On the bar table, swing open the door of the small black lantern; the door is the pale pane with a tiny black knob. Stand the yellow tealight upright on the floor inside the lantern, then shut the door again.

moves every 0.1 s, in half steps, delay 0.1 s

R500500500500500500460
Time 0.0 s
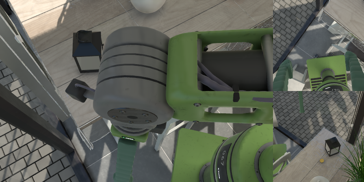C567 R501632274500600500522500598140e596535265

R499506512499500502460
R496516532500498503460
R493526557501496506500
R489536574501494508500
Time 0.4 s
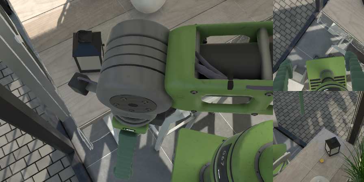C567 R500635281498600500520501598138e595536267

R490540587503494510460
R490542590503494510460
R487544590504494511460
R487544590504494511460
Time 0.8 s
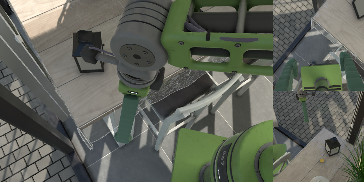C567 R497645301491600499515502599105e593536271

R490542590504494511460
R489542592504494511460
R487544590503494510460
R487544590503494510462
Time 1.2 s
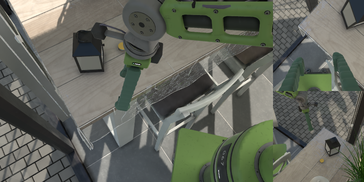C567 R495654320484599499510502599069e588539279

R487544590504496511500
R489542592504496511500
R489542592504494511500
R487542590504494511500
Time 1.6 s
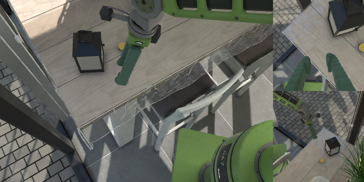C567 R492664340477597499506502600040e582543289

R487544590503494510500
R490542590503494510500
R489542589504496511500
R489538582504496511500
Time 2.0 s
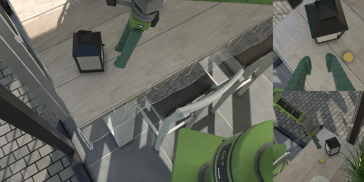C567 R490673360470595499501502600040e577550302

R491530566504496508500
R493522547504498505500
R496512525502498504500
R500504507
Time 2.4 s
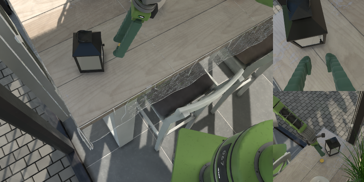C567 R489678371466594499498501600040e575555310

hold
R498500499
hold
hold
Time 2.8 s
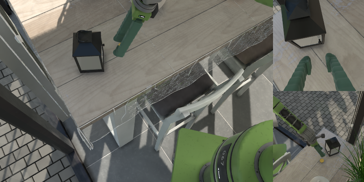C567 R489678371466594499498500600040e575555310

R484504505500502500476
R464508511
R460512513
R467510510
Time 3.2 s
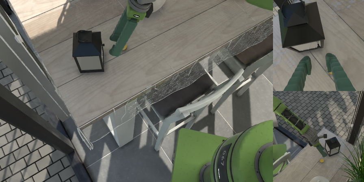C567 R483680373467594499499500600039e571558312

R476508505
R482506501
R487506500
R493504500
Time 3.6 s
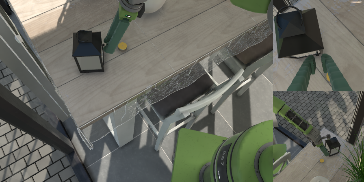C567 R478681374466594499499500600016e568561313

R496500499
R493498500
hold
hold
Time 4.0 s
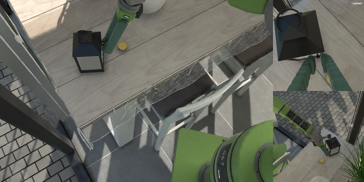C567 R477681374466594499499500600016e567561313

hold
R500500500500500500491
hold
hold
hold
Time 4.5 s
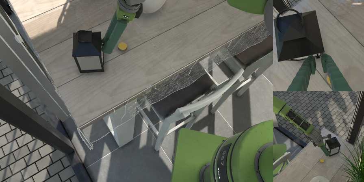C567 R477681374466594500499500600010e567561313

hold
hold
hold
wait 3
R506500499500506500500
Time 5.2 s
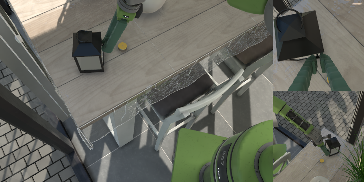C567 R477681374466594499499500600008e567561313

R510500497500514500500
R514500495500520500500
R515500496500524500500
R518500493500528500500
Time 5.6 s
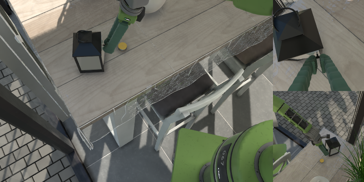C567 R480681373466594505513500599008e569558310

R519500492500532500500
R520500490500532500500
R516498489498530499500
R512498491498522499500
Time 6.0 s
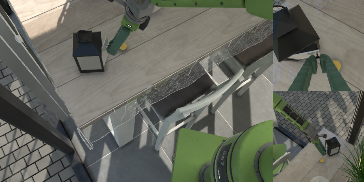C567 R484681371468594513536500593008e572554305

R506500495500514500530
R504500498
R501500498498502499500
R500500500
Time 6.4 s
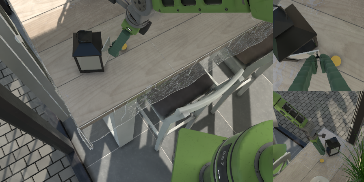C567 R485681370469594515543500590012e572553304

hold
hold
hold
hold
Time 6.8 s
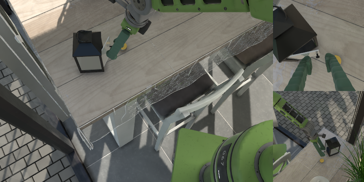C567 R485681370469594514543500590038e572553304

hold
hold
R499498502500492500500
R498498503500482500500
R496498502500474500500
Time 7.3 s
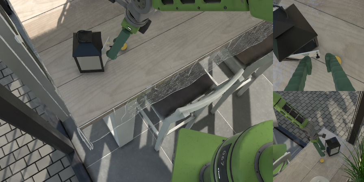C567 R485681370468594513537500593038e572553305

R496498502500466500500
R496498502500464500500
R495498504500464500500
R495498504500462500500
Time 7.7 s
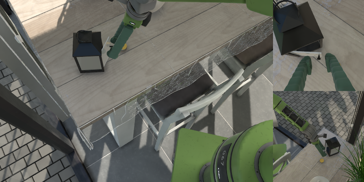C567 R483680371466594503507500600038e572556309

R496498502500462500500
R494498501499462502500
R493496500499464502500
R494498501500464500500
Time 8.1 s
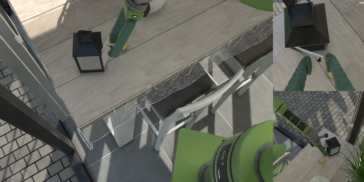C567 R482680371466594494482500598038e570560314

R494498501500466500500
R504498495500476500500
R514498491
R526498482500506500500
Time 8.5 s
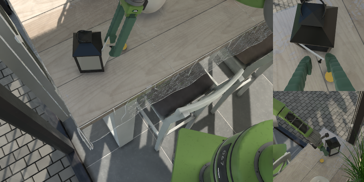C567 R483680370468594488465500594038e569562316

R532500477500520500500
R530500473500526500500
R524498471500526500500
R520498470500526500500
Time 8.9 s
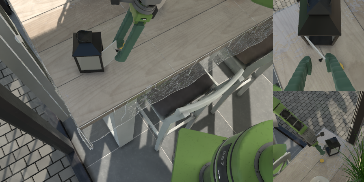C567 R490679365466594494482500598038e575554309

R518500469500526500500
R515500466498524499500
R511500466498524499500
R506502465498526499500
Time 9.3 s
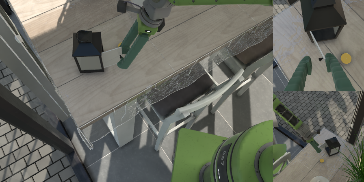C567 R493680356465594501504500600038e579548301

R503500462500526500500
R500500460500524500500
R496500462498524499500
R492500467498522499500
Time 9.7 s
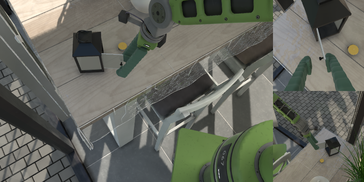C567 R493679348466594508523500597038e581545294

R492500471498520499500
R491500478500516500500
R492500484500512500500
R496500489500508500500
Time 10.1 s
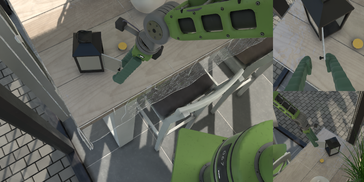C567 R491680344467594512533500594038e581544290

hold
hold
hold
R524502498498498499522
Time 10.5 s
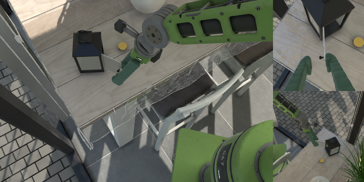C567 R491679343467594512534500594038e581544289

R551504498498496499500
R574504508498492499500
R578508523498490496500
R538512556501490506500
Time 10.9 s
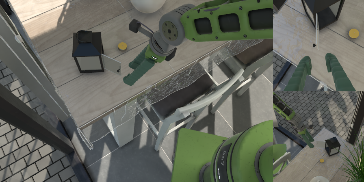C567 R506681347467594509528501596051e588541289

R491510586504490521500
R467510600507492528500
R462508601508492529500
R460506597510492527500
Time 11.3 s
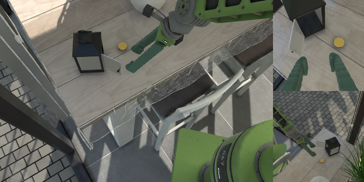C567 R499683368449585510522502598060e586546302

R461504589510494527500
R470502567509496522500
R479500544506498515500
R489498522504498508500
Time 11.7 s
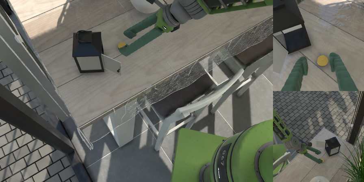C567 R494684381438577512518500598060e584553313

hold
hold
hold
hold
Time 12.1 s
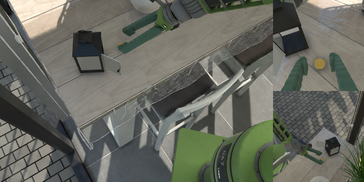C567 R494684381437577512518500598060e584553314

hold
R498500499
hold
R498500499
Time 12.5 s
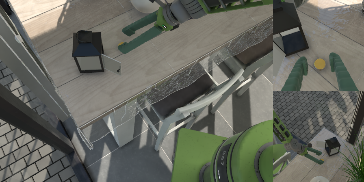C567 R493684381437577512518500598060e584553314

hold
hold
R495520504
R490540507499500502494
R488542506
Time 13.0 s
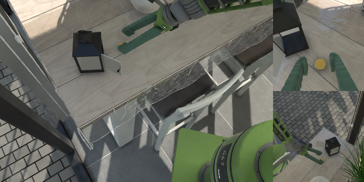C567 R493686382437577512518500598060e582555317

R493530502
R496520499
R496514499
R497510500
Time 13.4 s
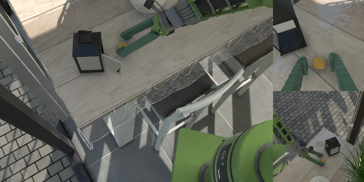C567 R491693382436576511518500598054e580558319

hold
hold
R500500500500500500480
R500500500
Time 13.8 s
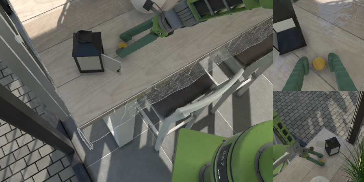C567 R491693382437576511518500598052e580558319

hold
hold
hold
hold
